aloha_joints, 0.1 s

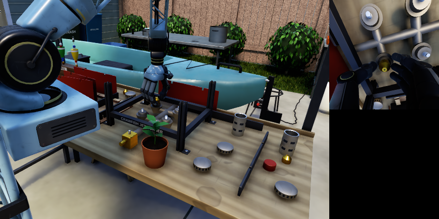R joints 6 46 29 110 -38 34 -127, 658 177 95, 0 0 -100, -100 9 0, 37, tips 0 -31 176, 30 28 178, 0 29 178, -30 29 178. Torso joints 668. Base. Camera -96 -614 544, 65 63 -42, 71 -71 3
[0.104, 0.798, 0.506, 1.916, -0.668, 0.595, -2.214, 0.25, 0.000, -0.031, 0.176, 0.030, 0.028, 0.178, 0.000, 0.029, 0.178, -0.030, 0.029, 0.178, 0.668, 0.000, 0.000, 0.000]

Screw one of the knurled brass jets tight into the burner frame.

[0.172, 0.831, 0.598, 1.915, -0.774, 0.635, -2.526, 0.18, 0.000, -0.026, 0.176, 0.030, 0.024, 0.178, 0.000, 0.025, 0.178, -0.030, 0.024, 0.178, 0.668, 0.000, 0.000, 0.000]
